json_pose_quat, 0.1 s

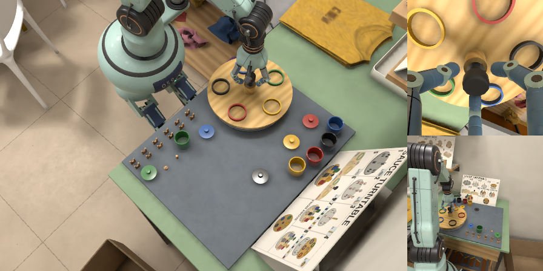R 352 96 147, 0 0 -100, -100 -5 0, 46, tips 0 -31 146, 27 16 147, -27 16 146. Base. Camera 797 -463 1171, -36 27 -89, 71 70 -7
{"arm": {"position": [0.352, 0.096, 0.147], "rotation": [0.001, 0.726, -0.688, -0.002], "gripper": 0.046, "thumb": [0.000, -0.031, 0.146], "index": [0.027, 0.016, 0.147], "middle": [-0.027, 0.016, 0.146]}, "base": [0.000, 0.000, 0.000]}

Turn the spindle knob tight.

{"arm": {"position": [0.351, 0.096, 0.147], "rotation": [0.001, 0.725, -0.689, -0.002], "gripper": 0.041, "thumb": [0.000, -0.027, 0.146], "index": [0.022, 0.014, 0.147], "middle": [-0.023, 0.014, 0.146]}}
